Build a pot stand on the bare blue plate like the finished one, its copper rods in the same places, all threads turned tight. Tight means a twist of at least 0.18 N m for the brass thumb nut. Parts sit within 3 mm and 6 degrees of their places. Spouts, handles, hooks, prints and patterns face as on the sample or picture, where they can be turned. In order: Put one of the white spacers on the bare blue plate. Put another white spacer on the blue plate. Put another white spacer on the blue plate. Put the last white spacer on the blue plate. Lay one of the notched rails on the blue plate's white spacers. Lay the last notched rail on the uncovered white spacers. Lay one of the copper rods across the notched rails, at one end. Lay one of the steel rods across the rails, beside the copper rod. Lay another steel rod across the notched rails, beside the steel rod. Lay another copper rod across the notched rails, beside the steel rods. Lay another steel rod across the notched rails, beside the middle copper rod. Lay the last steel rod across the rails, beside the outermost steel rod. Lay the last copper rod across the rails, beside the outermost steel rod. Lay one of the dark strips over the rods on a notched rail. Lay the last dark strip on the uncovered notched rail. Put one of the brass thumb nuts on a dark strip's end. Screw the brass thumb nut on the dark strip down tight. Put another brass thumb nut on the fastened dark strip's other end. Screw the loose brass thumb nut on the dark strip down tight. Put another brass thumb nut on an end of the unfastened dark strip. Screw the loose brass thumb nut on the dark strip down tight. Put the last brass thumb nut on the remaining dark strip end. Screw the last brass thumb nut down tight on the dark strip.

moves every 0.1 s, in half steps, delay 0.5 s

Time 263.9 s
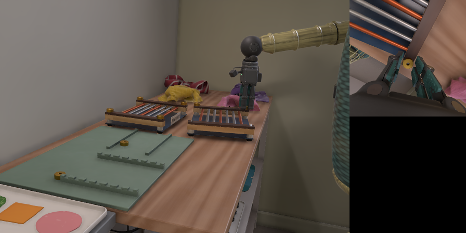C514 R571573604500600500481500598032e689492598

R498498499500402500500
R499500497500400500500
R501500498499400502500
R500498500499400502500
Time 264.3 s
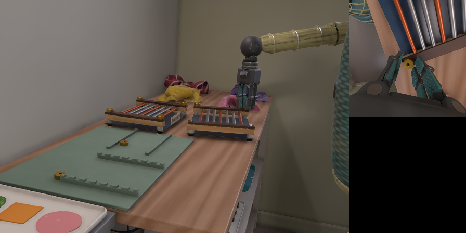C514 R571573604500600500418500557032e689492598

R500498500500414500483
R499498497502452501500
R499498497
hold
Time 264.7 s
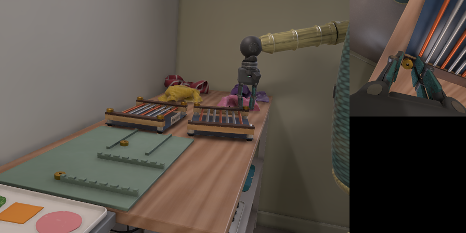C514 R571573604500600500401500485032e689491598

hold
hold
R501498498500500500490
hold
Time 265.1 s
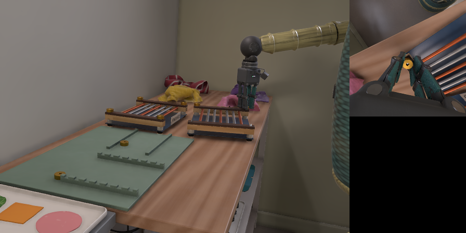C514 R571573605500600500415500448022e689491598

hold
R499498497500542500500e497506501
R499498497500586500500
R499498497500602500500
R501498498500602500500
